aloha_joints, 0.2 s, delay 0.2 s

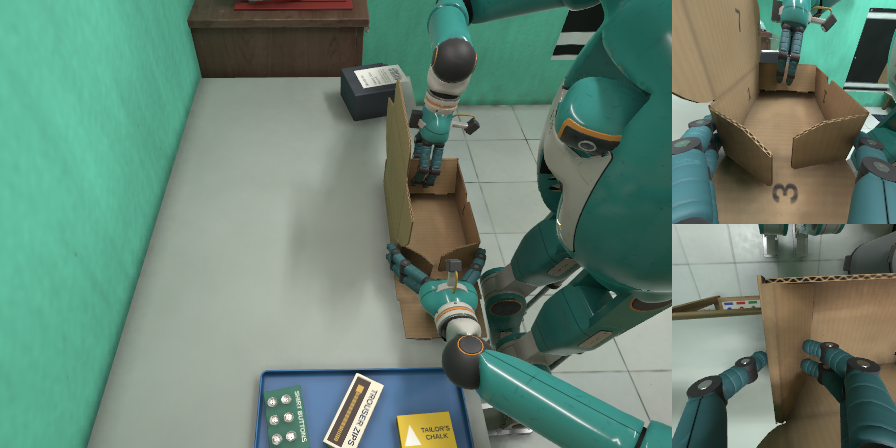R joints 51 49 -56 130 58 -93 -9, 333 -118 847, 13 11 -99, -2 99 11, 37, tips 0 -27 146, 12 28 147, -12 26 146. L joints 20 53 -42 103 131 -46 -6, 331 82 836, 1 -97 -25, -100 -1 -2, 126, tips 0 82 142, 12 -76 145, -12 -75 146. Torso joints 486. Base. Camera 514 585 1500, -1 -65 -76, -100 2 0
[0.357, 0.931, -0.740, 1.793, 2.291, -0.802, -0.106, 1.00, 0.000, 0.082, 0.142, 0.012, -0.076, 0.145, -0.012, -0.075, 0.146, 0.886, 0.851, -0.974, 2.260, 1.004, -1.617, -0.159, 0.29, 0.000, -0.027, 0.146, 0.012, 0.028, 0.147, -0.012, 0.026, 0.146, 0.486, 0.000, 0.000, 0.000]

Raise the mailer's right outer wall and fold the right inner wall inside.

[0.360, 0.929, -0.744, 1.787, 2.289, -0.805, -0.104, 1.00, 0.000, 0.062, 0.149, 0.012, -0.060, 0.151, -0.012, -0.059, 0.151, 0.958, 0.774, -1.015, 2.165, 1.052, -1.729, -0.140, 0.26, 0.000, -0.027, 0.145, 0.012, 0.022, 0.146, -0.012, 0.026, 0.146, 0.485, 0.000, 0.000, 0.000]
